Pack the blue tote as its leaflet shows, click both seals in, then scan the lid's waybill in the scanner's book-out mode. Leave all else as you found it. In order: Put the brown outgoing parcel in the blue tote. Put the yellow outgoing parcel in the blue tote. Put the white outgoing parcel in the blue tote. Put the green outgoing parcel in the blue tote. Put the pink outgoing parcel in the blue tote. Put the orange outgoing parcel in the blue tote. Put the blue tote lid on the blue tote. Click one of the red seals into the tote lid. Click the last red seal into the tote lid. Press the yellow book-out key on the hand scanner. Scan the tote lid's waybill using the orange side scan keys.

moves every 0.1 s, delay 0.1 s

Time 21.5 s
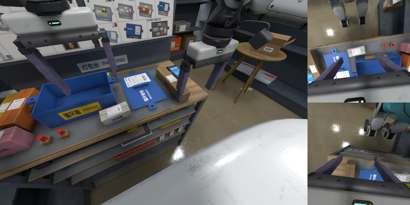C549 R540573318500600500409500459128e612518301 L456557309500600500409500459128e407502253 E476549

hold
E510495
E534484
E564471
E583462
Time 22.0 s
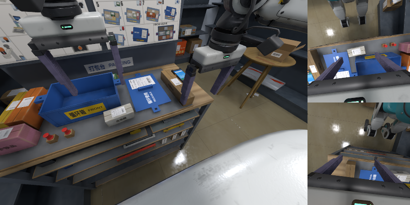C546 R550574313500600500405500470128e620519286 L466558314500600500405500470128e411504264 E482546

E582462
E560473
hold
hold
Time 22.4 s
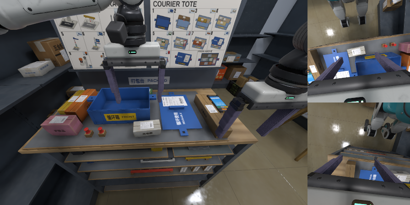C538 R573577294500600500400500500128e632522248 L493561320500600500400500500128e426507288 E500538

hold
hold
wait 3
R500497500e500497500 L500497500e500497500
R500490500e500490500 L500490500e500490500
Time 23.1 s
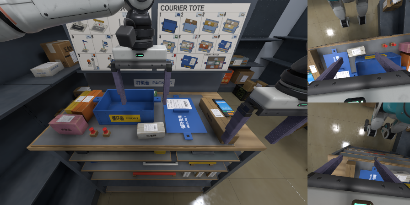C538 R574577293500600500400500500128e632522247 L494561320500600500400500500128e426507289 E500538

R500482500e500482500 L500482500e500482500
R500476500e500478500 L500476500e501478500
R500474500e499477500 L500474500e501477499
R500477500e499479500 L500477500e501479499
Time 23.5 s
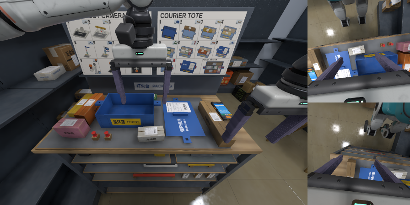C538 R573576293500600500400500500128e632522247 L494560320500600500400500500128e427506289 E500538

R500481500e500482500 L500481500e500481500
R500484500e501482500 L500484500e499482501
R500490500e501484500 L500490500e498485502
hold
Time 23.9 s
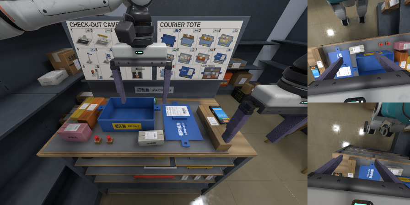C538 R573577293500600500400500500128e632522247 L494561320500600500400500500128e426507289 E500538

R500500500 L500500500
hold
hold
hold
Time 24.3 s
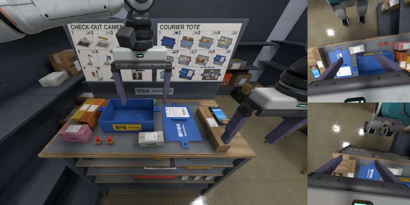C538 R574578293500600500400500500128e632522247 L494562320500600500400500500128e426507289 E500538

B504500500
B515500500
B530500500
B541500500
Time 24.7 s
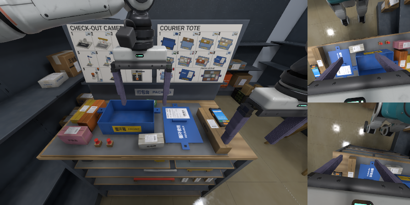C538 R573577293500600501400500500128e632522248 L494561320500600500400500500128e426507290 E500538

B542500500
B533500500
B517500500
hold
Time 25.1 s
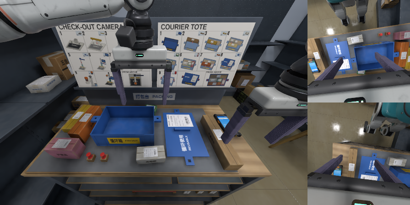C538 R573578293500600500400500500128e632522246 L494562320500600499400500500128e426507288 E500538

hold
hold
hold
hold
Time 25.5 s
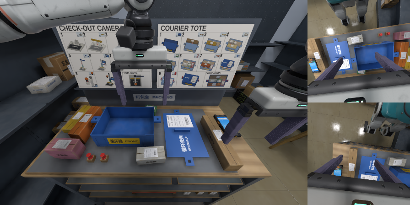C538 R573578293500600500400500500128e632522247 L494562320500600500400500500128e426507289 E500538

hold
R503508510496500500460 L490504499500500500460
R506517523492500500460 L478509500500501500460
R508524533489499500460 L465514502500501500460
